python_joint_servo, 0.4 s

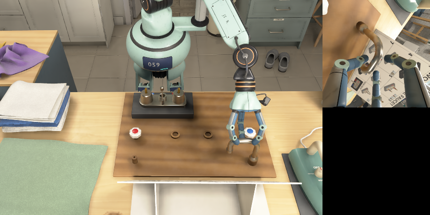R joints -30 39 80 -57 27 75, 663 294 998, 67 1 -74, 74 -1 67, 44, tips 0 -30 147, 26 15 147, -26 15 146. Torso joints 276. Base. Camera 1221 68 1738, -68 -3 -73, -2 100 -3
arm.servo_j([-0.523, 0.678, 1.398, -0.997, 0.464, 1.307])
arm.gripper.move(0.044)
arm.move_thumb(0.000, -0.030, 0.147)
arm.move_index(0.026, 0.015, 0.147)
arm.move_middle(-0.026, 0.015, 0.146)
torso.move(0.276)
base.move(0.000, 0.000, 0.000)

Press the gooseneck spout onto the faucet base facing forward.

arm.servo_j([-0.523, 0.678, 1.399, -1.000, 0.464, 1.310])
arm.gripper.move(0.017)
arm.move_thumb(0.000, -0.015, 0.146)
arm.move_index(0.013, 0.008, 0.146)
arm.move_middle(-0.016, 0.009, 0.146)
